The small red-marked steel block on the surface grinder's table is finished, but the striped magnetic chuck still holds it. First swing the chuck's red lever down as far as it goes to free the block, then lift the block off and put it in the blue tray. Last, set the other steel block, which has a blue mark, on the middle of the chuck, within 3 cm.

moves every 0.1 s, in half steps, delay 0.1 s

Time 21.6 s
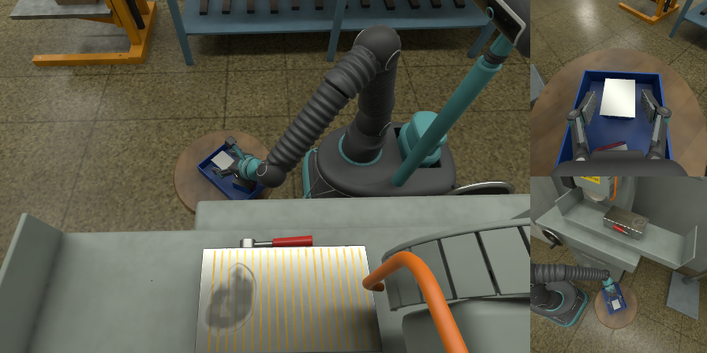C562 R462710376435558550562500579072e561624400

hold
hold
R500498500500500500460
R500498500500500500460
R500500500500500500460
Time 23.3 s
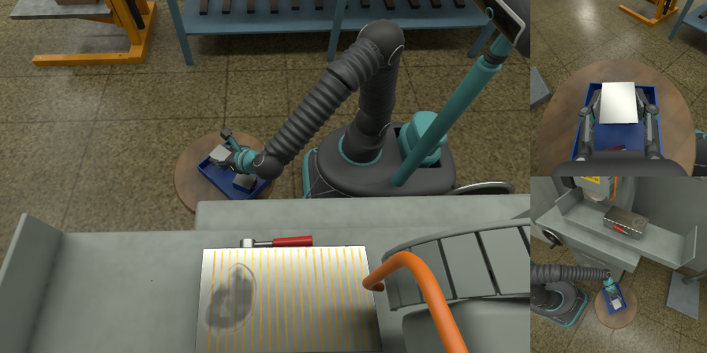C562 R462700377436558550561500579049e564622402

R500482500
R500490500
hold
hold
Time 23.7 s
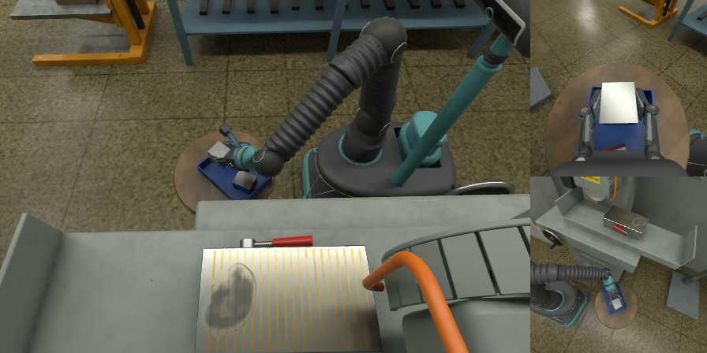C562 R461697377436558550562500579049e566622404

R504476493502496501500
R508452484501490502500
R513426474501484502500
R514410469501482502500
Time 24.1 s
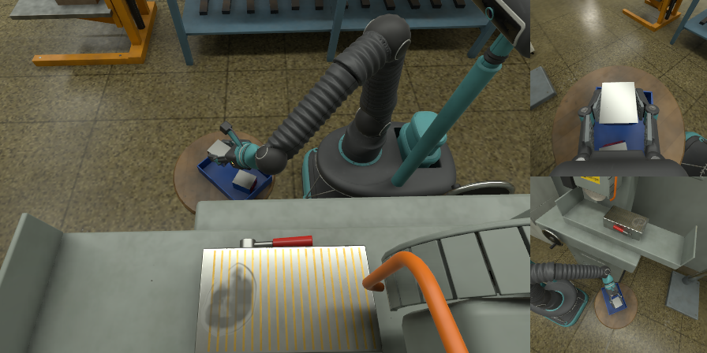C562 R462691375433557547558500582049e568621405

R515398467501480502500
R515394465501478504500
R518394461501476504500
R520396456501474504500
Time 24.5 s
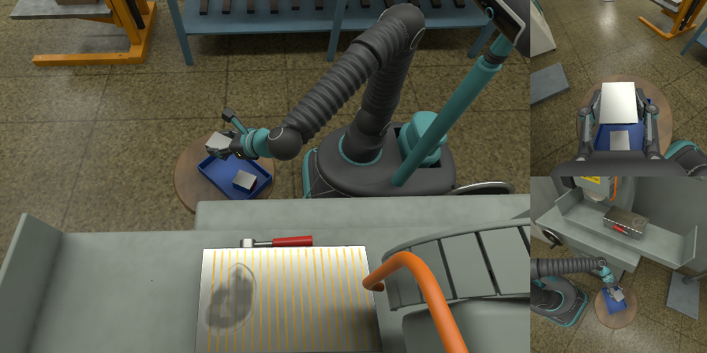C562 R465670367425555537544500590049e576618410

R521398450501474504500
R522402446501472504500
R526406441501470504500
R529410437500470506500
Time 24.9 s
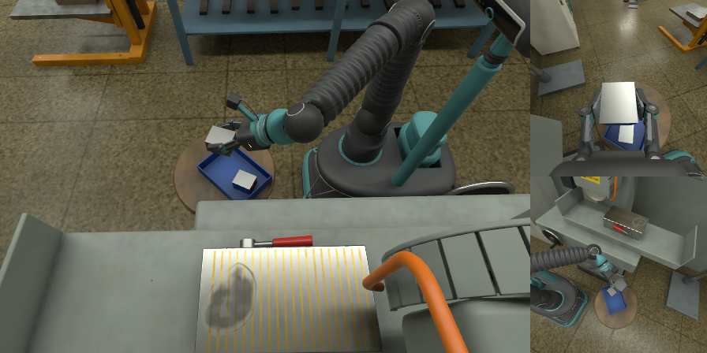C562 R470649356418553522525500597049e582617415

R531416429500468506500
R534420426500466506500
R535426422500466506500
R538430419500466506500
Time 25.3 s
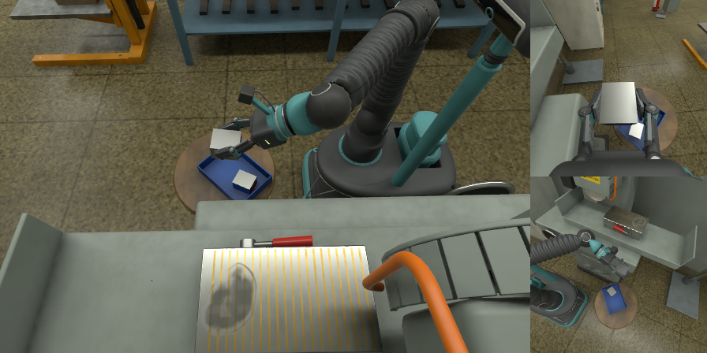C562 R477632341413550502502500600049e585617416

R539434415498464506500
R539436413498464506500
R540438411498464506500
R540440409496462507500
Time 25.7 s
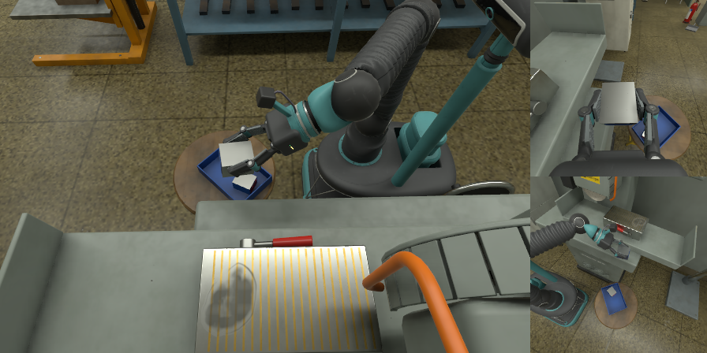C562 R485619323414547479476499597049e585617414

R540444409496462507500
R541450407497464505500
R540458403497466503500
R537468398497466503500
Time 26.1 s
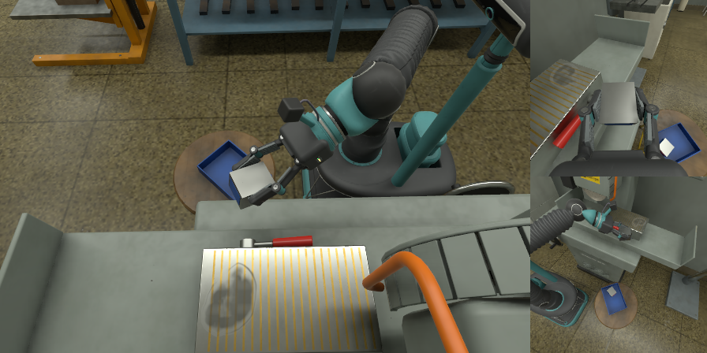C562 R493608303421543456452500588049e583618408

R533480395499468502500
R534490393499468502500
R531496395498470501500
R530502400498474499500
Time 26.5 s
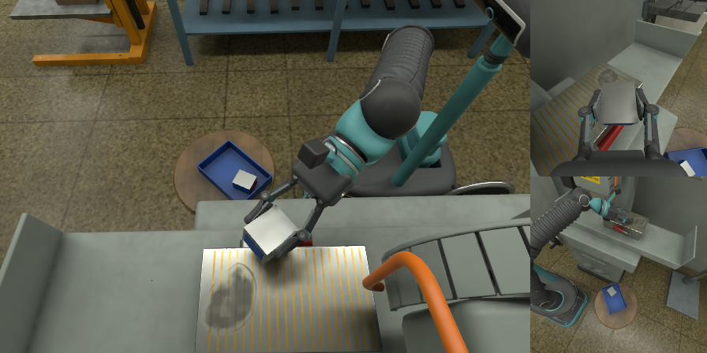C562 R501605277435542437431499572049e576623392

R522514417501482498500
R514526439
R507528465498496499500
R504524485
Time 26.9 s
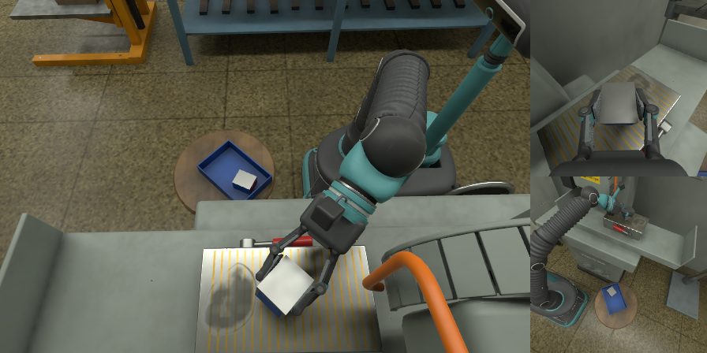C562 R504609264440543433425499566049e574627383

R501514498501500498500
hold
hold
R500502500499500502524
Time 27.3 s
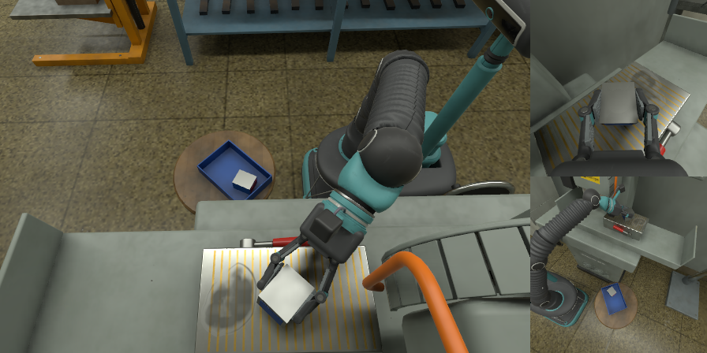C562 R505612263441544433425500566049e574627383

hold
R498502499500500500500
hold
hold
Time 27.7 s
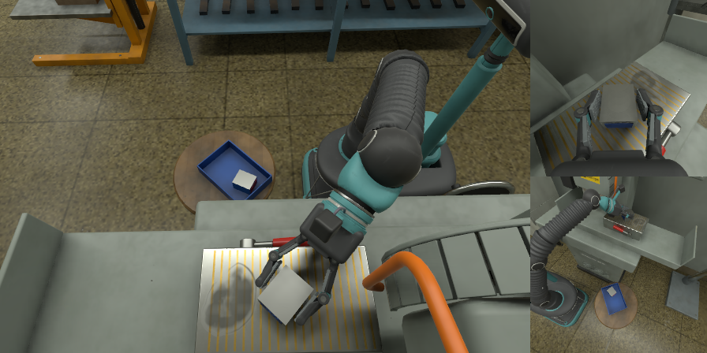C562 R504612263441544432425500566065e574627383

hold
R503498503
R513490514
R523478531498500501500
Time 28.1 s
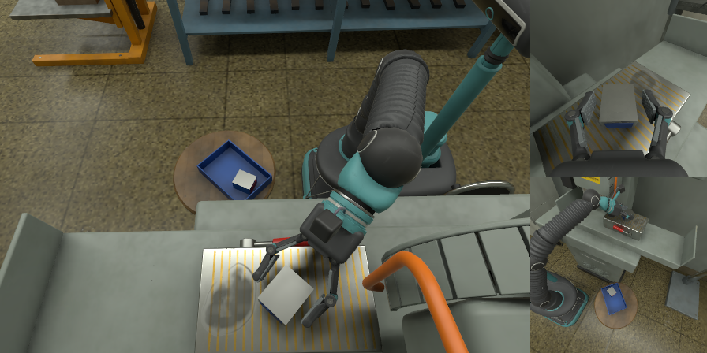C562 R505611264441544432425500566074e574626384

R526464550497502503500
R523454570497504503500
R503454585498508501500
R480456594498510501500
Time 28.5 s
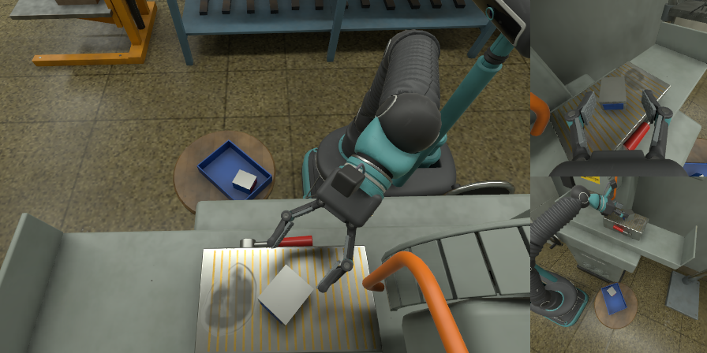C562 R510604275439541433426500567074e579622393

R468462591499512502500
R470466585499512502500
R477474566499508502500
R484482545499506502500
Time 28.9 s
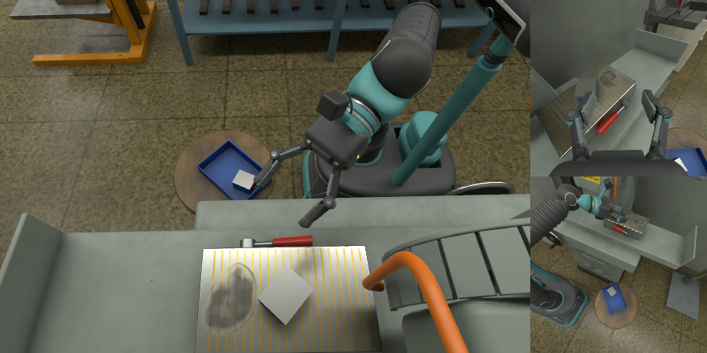C562 R504596294433539437432500573074e582618405

R493490521500504500500
R498496506
hold
hold
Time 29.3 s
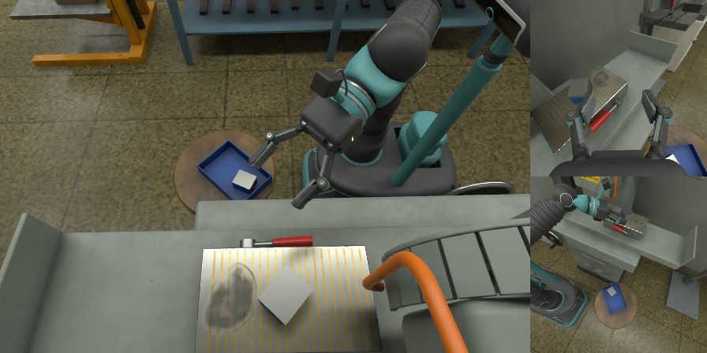C562 R502594298432539438433500574074e583618408

hold
hold
hold
hold
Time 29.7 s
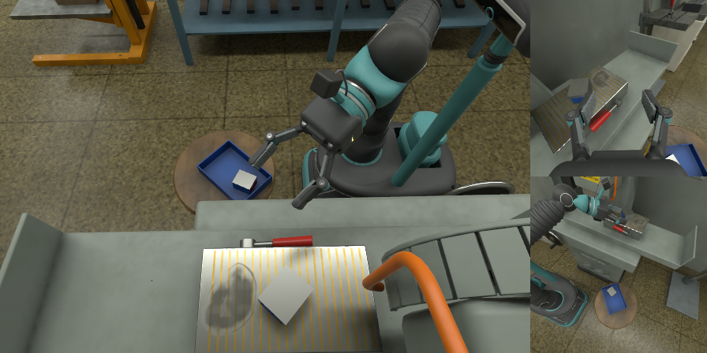C562 R503594298432539439433500574074e583618408

hold
hold
